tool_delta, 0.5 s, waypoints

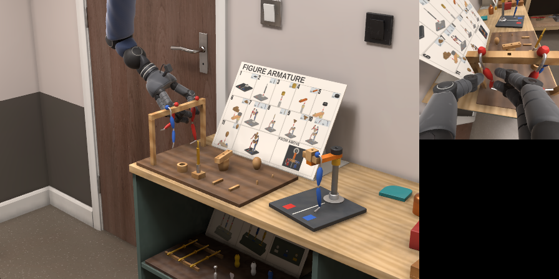R -74 693 2087, 68 60 -42, -62 17 -77, 20, tips 0 -22 176, 15 20 178, -15 20 178. Base. Camera 825, 0 35 94, 100 1 0

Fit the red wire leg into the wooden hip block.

R500500503500501501497t500500500i500490500m500500500 B500500500
